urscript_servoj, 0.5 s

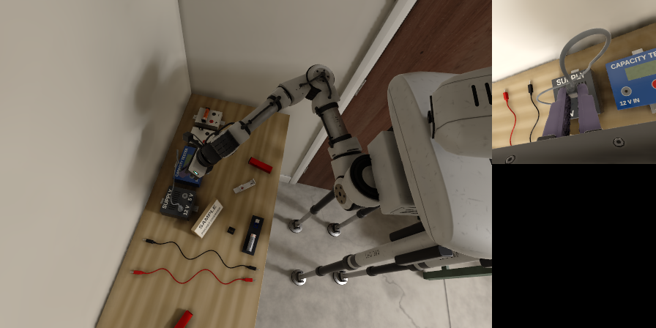R joints 76 105 -91 121 74 -52 72, 779 -87 205, 62 8 -78, -19 -95 -25, 11. Torso joints 654. Base. Camera 624 292 1036, -6 -45 -89, -100 -3 8
servoj([1.3215, 1.8269, -1.5927, 2.1097, 1.2888, -0.9131, 1.2547])
rq_move(230)
set_torso([0.654])
set_base([0.000, 0.000, 0.0000])

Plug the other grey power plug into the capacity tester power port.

servoj([1.3244, 1.7563, -1.8391, 2.1469, 0.8711, -0.9466, 1.3175])
rq_move(255)
set_base([0.000, 0.000, 0.0001])
